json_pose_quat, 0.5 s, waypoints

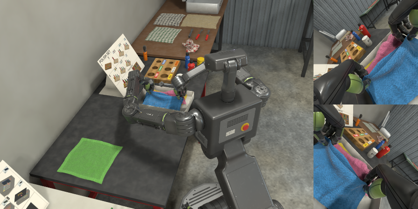R 479 23 59, 4 -3 -100, 84 -54 5, 2, tips 9 42 122, 18 58 125, 4 61 126, -13 55 122, -27 55 109. L 618 156 63, 4 -4 -100, -52 85 -6, 0, tips 20 -44 122, 22 -61 126, 4 -57 124, -13 -54 122, -28 -56 109. Base. Camera -879 743 1206, 73 -31 -61, -43 -90 -6
{"right": {"position": [0.479, 0.023, 0.059], "rotation": [0.023, 0.876, 0.481, 0.010], "gripper": 0.002, "thumb": [0.009, 0.042, 0.122], "index": [0.018, 0.058, 0.125], "middle": [0.004, 0.061, 0.126], "ring": [-0.013, 0.055, 0.122], "little": [-0.027, 0.055, 0.109]}, "left": {"position": [0.618, 0.156, 0.063], "rotation": [0.016, -0.269, 0.963, -0.025], "gripper": 0.000, "thumb": [0.020, -0.044, 0.122], "index": [0.022, -0.061, 0.126], "middle": [0.004, -0.057, 0.124], "ring": [-0.013, -0.054, 0.122], "little": [-0.028, -0.056, 0.109]}, "base": [0.000, 0.000, 0.000]}

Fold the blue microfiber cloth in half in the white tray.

{"right": {"position": [0.493, 0.009, 0.046], "rotation": [0.024, 0.876, 0.481, 0.010], "gripper": 0.000, "thumb": [0.019, 0.072, 0.107], "index": [0.020, 0.040, 0.117], "middle": [0.004, 0.050, 0.121], "ring": [-0.012, 0.053, 0.121], "little": [-0.027, 0.056, 0.109]}, "left": {"position": [0.631, 0.143, 0.050], "rotation": [0.011, -0.269, 0.963, -0.027], "thumb": [0.017, -0.055, 0.117], "index": [0.020, -0.049, 0.122], "middle": [0.004, -0.056, 0.123], "ring": [-0.013, -0.055, 0.122]}}
